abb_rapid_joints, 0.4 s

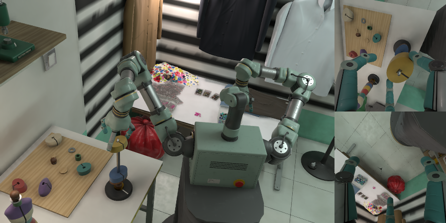R joints 117 29 -86 114 -101 117 138, 380 -95 170, 0 0 -100, 0 100 0, 142, tips 0 -82 147, 71 41 147, -71 41 147. L joints 142 30 16 121 -90 -127 -23, -34 457 293, 13 20 -97, 41 -90 -13, 83, tips 0 55 147, 37 -21 147, -43 -27 147. Torso joints 172. Base. Camera -988 294 1191, 79 -3 -62, 3 -100 8
T_ROB_R: MoveAbsJ [116.5,29.3,-86.2,114.4,-101.3,117.1,137.8], vmax, fine, tool0;
T_ROB_R: g_MoveTo 142.1;
T_ROB_R: Set_thumb [0.0,-81.8,146.7];
T_ROB_R: Set_index [70.7,40.8,146.7];
T_ROB_R: Set_middle [-70.7,40.8,146.7];
T_ROB_L: MoveAbsJ [142.4,30.4,15.8,121.0,-89.7,-127.4,-22.7], vmax, fine, tool0;
T_ROB_L: g_MoveTo 83.0;
T_ROB_L: Set_thumb [0.0,55.0,146.5];
T_ROB_L: Set_index [37.2,-21.3,146.5];
T_ROB_L: Set_middle [-42.9,-26.7,146.7];
Set_torso [171.8];
Set_base [0.0,0.0,0.0];

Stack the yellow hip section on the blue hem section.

T_ROB_L: MoveAbsJ [128.1,39.0,24.1,121.2,-92.6,-125.7,-25.5], vmax, fine, tool0;
T_ROB_L: g_MoveTo 64.7;
T_ROB_L: Set_thumb [0.0,46.3,146.5];
T_ROB_L: Set_index [32.7,-18.6,145.5];
T_ROB_L: Set_middle [-33.0,-16.4,145.8];
Set_base [0.1,0.0,0.0];
